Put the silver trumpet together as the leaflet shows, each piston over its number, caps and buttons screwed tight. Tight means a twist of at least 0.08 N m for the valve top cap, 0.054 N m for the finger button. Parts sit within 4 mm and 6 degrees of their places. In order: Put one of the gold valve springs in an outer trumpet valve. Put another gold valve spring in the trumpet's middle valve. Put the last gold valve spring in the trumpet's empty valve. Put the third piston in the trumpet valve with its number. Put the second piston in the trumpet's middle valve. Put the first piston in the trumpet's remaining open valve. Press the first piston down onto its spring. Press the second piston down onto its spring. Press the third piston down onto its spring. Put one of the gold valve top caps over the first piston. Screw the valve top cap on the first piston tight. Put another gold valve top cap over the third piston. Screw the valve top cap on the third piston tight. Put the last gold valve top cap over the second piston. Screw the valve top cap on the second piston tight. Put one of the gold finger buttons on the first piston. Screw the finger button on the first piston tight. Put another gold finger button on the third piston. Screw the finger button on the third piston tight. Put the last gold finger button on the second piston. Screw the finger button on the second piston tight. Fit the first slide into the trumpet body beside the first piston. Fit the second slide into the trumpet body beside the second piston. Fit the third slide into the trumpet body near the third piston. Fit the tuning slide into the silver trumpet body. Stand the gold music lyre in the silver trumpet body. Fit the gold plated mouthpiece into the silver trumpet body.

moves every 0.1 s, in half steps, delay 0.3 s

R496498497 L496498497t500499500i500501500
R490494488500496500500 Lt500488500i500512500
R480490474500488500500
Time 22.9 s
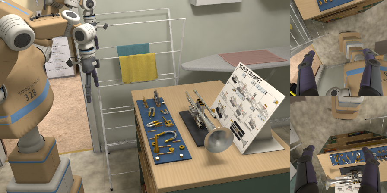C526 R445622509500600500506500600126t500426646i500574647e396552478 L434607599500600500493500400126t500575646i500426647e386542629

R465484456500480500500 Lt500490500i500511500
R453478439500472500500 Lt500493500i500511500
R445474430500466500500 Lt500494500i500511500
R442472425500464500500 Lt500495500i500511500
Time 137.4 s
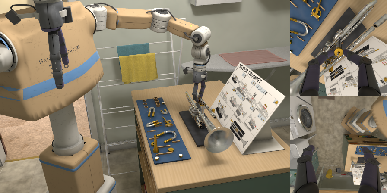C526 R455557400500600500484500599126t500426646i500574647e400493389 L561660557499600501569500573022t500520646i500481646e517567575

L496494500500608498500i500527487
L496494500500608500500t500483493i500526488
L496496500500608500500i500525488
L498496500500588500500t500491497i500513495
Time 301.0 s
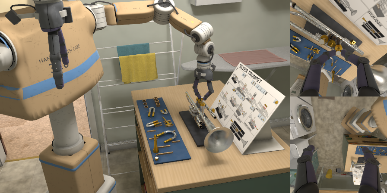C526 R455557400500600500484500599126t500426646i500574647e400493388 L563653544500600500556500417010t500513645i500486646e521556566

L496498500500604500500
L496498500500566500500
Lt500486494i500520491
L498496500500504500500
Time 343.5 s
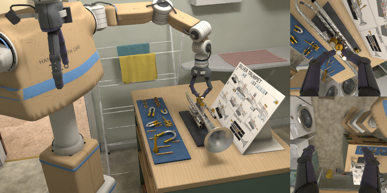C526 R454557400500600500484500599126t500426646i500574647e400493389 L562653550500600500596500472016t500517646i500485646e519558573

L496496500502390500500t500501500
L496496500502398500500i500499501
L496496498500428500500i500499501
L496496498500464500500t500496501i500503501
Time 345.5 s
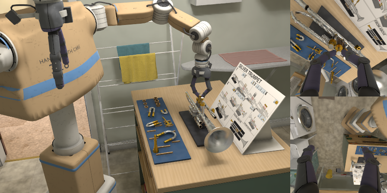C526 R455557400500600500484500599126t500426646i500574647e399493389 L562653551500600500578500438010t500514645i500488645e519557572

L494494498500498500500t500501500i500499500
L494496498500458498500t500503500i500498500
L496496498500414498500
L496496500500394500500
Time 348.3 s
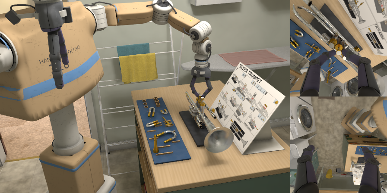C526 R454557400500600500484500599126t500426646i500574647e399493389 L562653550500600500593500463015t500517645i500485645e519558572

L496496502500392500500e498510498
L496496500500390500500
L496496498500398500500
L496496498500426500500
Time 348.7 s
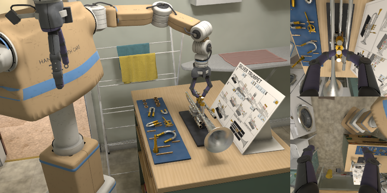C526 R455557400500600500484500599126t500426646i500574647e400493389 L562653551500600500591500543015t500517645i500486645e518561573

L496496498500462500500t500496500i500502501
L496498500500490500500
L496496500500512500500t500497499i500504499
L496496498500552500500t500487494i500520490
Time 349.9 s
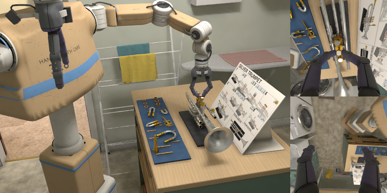C526 R455557400500600500484500599126t500426646i500574647e400493389 L562653551499600500596501472009t500514645i500488645e519558572

L494494498500524500500
L496496498500504500500
hold
hold
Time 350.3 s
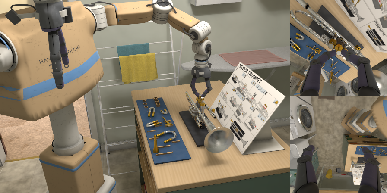C526 R455557400500600500484500599126t500426646i500574647e400493389 L562653551500600500578500438009t500514645i500488645e519557572

L496496498500502500500t500485493i500522489
L496496498500500500500t500495498i500508497
L496496498500460500500t500501500i500499500
L496496498500416500500t500502500i500498500
L496496500500392500500
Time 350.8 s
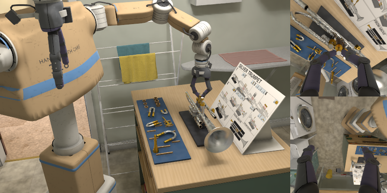C526 R455557400500600500484500599126t500426646i500574647e400493389 L562653551500600500578500437010t500514645i500487645e519557572

L494496500500392500500
L496496500500392500500
L496496500500388500500
L496498500500388500500
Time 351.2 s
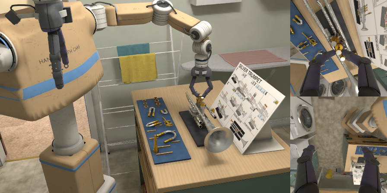C526 R455557400500600500484500599126t500426646i500574647e400493389 L562653550500600500600500492015t500517645i500485645e519560573

L496498500502398500500
L496496500502430500500
L496496498500464500500t500497501i500502501e502492492
L496496498500488500500t500492497i500512495
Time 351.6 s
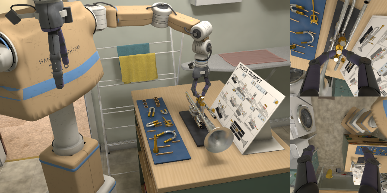C526 R455557400500600500484500599126t500426646i500574647e400493389 L562653551500600500573500568015t500517645i500485645e518563574

L496496498500512500500t500481491i500528486
L496496500500552500500t500475485i500536477
L496496500500588500500t500477488i500533480
L496496498500606500500t500477488i500533480
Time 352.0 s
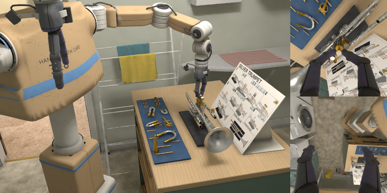C526 R455557400500600500484500599126t500426646i500574647e400493389 L562653550500600500555500583011t500515645i500487645e519562573

L496494498500610500500
L496496498500610500500
L496496498500610498500
L494496498498612498500
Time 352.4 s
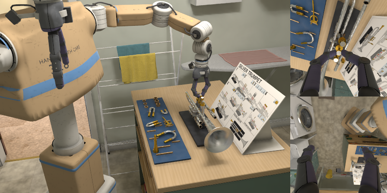C526 R455557400500600500484500599126t500426646i500574647e400493389 L562653551500600500594500533009t500514644i500488645e519560573

L496496498500602500500t500483492i500526487
L496494498500568500500t500494498i500509497
L496494498500524500500t500501500i500499500
L496496498500464500500t500501500i500499500
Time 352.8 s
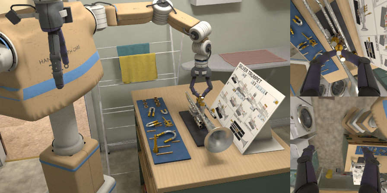C526 R455557400500600500484500599126t500426646i500574647e400493389 L562653551500600500589500454009t500514644i500488645e519557572

L496496498500416500500
L496496500500394500500
L496496500500390500500
L496498500500390500500i500501499
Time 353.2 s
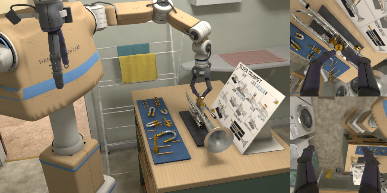C526 R455557400500600500484500599126t500426646i500574647e400493389 L562653550500600500593500463014t500516645i500485646e519558572

L496498500500390500500
L494496500502388500500t500499499
L494496500502398500500
L496498500500430500500
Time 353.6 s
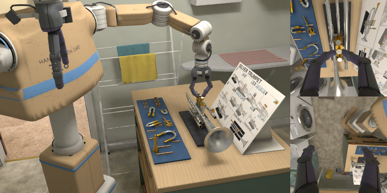C526 R455557400500600500484500599126t500426646i500574647e400493389 L562653550500600499594500533014t500516645i500486645e518561573

L496496498500462500500i500503500
L496496498500490500500t500487495i500520491
L496496498500512500500t500477489i500533481
L496496500500552500500t500474486i500536477
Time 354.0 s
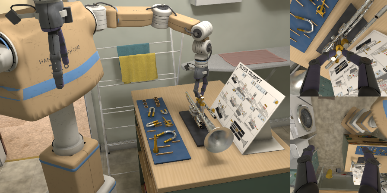C526 R455557400500600500484500599126t500426646i500574647e400493389 L562653551500600500557500582014t500516644i500486645e518564574

L496496500500588498500t500473486i500536477e504484496
L496496498500606498500
L496496500500608500500t500474486
L496496498500608500500
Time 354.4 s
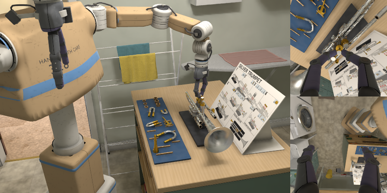C526 R455557400500600500484500599126t500426646i500574647e400493389 L562653551500600500574500567009t500514644i500489644e518562574

L496496498500608500500
L496496498500612500500t500476487i500535478
L496496498500602500500
L496496498500564500500
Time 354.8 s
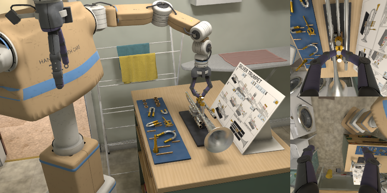C526 R455557400500600500484500599126t500426646i500574647e400493389 L562653551500600500600500493009t500514644i500488644e519559573

hold
hold
L496496498500500498500
hold
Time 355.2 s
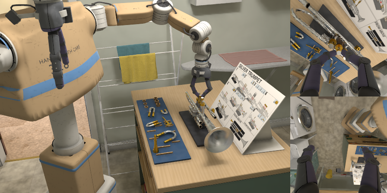C526 R455557400500600500484500599126t500426646i500574647e400493389 L562653551499600500579501438009t500514644i500488644e519557572

hold
L496496498500504500500t500481491i500527485
L496496498500500500500t500494497i500510496
L496496498500460500500t500501500i500499500
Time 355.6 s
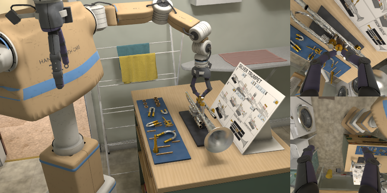C526 R455557400500600500484500599126t500426646i500574647e400493389 L562653551500600500579500438009t500514644i500488644e519557572

L496496498500416500500t500501500
L496496500500394500500
L496496500500390500500e500508496
L496496500500392500500
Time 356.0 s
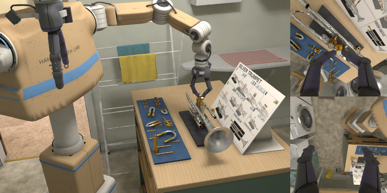C526 R455557400500600500484500599126t500426646i500574647e400493389 L562653550500600500593500463013t500516644i500486645e519559573

L496496500500390500500
L494498502500390500500
L494498500500394500500
L496496500500426500500t500498499i500502500
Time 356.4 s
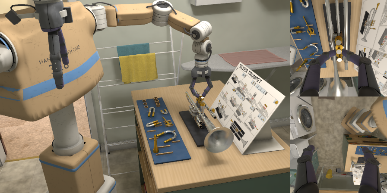C526 R455557400500600500484500599126t500426646i500574647e400493389 L562653550500600500595500532013t500516644i500486645e519561573

L496496498500462500500t500498500i500503500
L496496498500490500500t500487495i500519491
L496496498500512500500t500477489i500533481
L496496498500550500500t500474486i500536476
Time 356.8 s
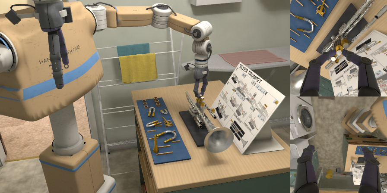C526 R455557400500600500484500599126t500426646i500574647e400493389 L562653551500600500557500582014t500516644i500486645e518563574

L496496498500588500500t500473486i500536477
L496496498500606498500t500474486
L496496500500608498500
L496496500500610500500t500475487i500535478
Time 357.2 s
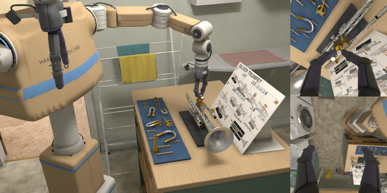C526 R455557400500600500484500599126t500426646i500574647e400493389 L562653550500600500580501559009t500514644i500489644e518562573

L496496498500610500500
L496496498500608500500e504480486
L496496498500602500500t500481491i500527485
L496494498500568500500t500494497i500510496
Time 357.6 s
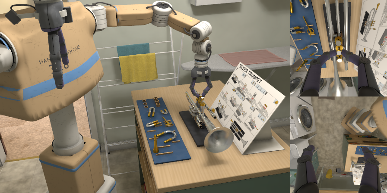C526 R455557400500600500484500599126t500426646i500574647e400493389 L562653551500600500598500482009t500514644i500489644e519560573

L496496498500522498500t500501500i500499500
L496496498500464498500t500501500
L496496498500416500500
L496496500500392500500
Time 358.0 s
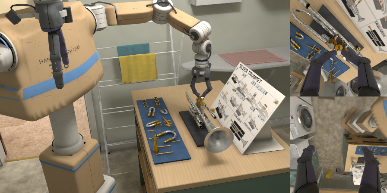C526 R455557400500600500484500599126t500426646i500574647e400493389 L562653551499600500578500437011t500515644i500488645e519557572

L496496500500390500500
L496496500500390500500
L496498500500390500500
L496498500500390500500
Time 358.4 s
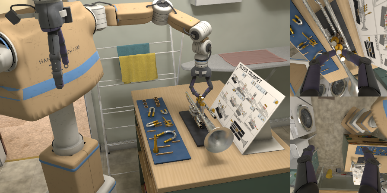C526 R455557400500600500484500599126t500426646i500574647e400493389 L562653550500600500600500493014t500516645i500486645e519560573

L496496500500396500500
L496496500500426500500i500502499
L494496498500462500500t500498500i500503500
L496496498500490500500t500487495i500519492
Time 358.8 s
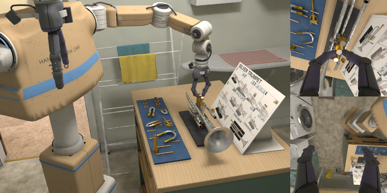C526 R455557400500600500484500599126t500426646i500574647e400493389 L562653550500600500574500567014t500517645i500486645e518563574

L496496498500512500500t500476488i500533481
L496496498500552500500t500473485i500536476
L496496498500588500500i500536477
L496496498500604500500t500474487i500535478e506482488
